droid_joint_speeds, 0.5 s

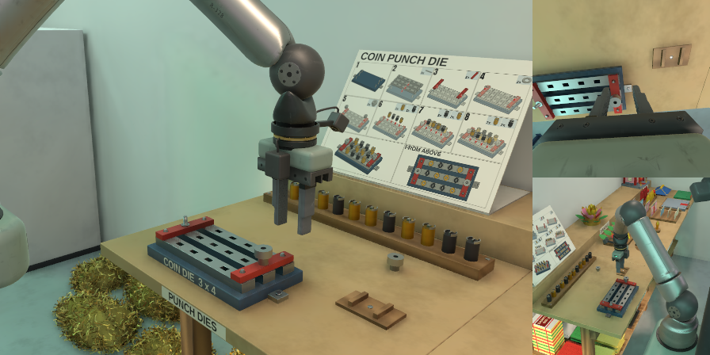R joints 19 38 -32 100 26 49 118, 425 -362 110, 0 0 -100, -3 -100 0, 40. Torso joints 474. Base. Camera -116 -861 405, 67 69 -29, 72 -69 1

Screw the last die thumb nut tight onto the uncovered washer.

[0.33, 0.49, 0.46, -0.96, -0.29, 0.33, -1.30, 0.63, 0.000, 0.000, 0.000, 0.000]
